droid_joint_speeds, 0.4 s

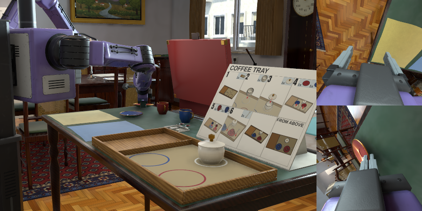R joints 87 10 69 57 -84 -29 111, 712 35 26, 55 46 -70, -54 -45 -71, 6. L joints 158 -10 -11 113 34 -56 -20, 460 280 154, 0 0 -100, -26 -97 0, 94. Torso joints 695. Base. Camera -695 -1225 342, 76 63 -17, 64 -77 0

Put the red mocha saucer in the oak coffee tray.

[0.23, 0.26, 0.13, 0.37, 0.14, -0.23, -0.03, 1.00, 0.03, -0.01, 0.00, 0.00, 0.00, -0.03, 0.01, 0.00, -0.008, 0.000, 0.000, 0.000]
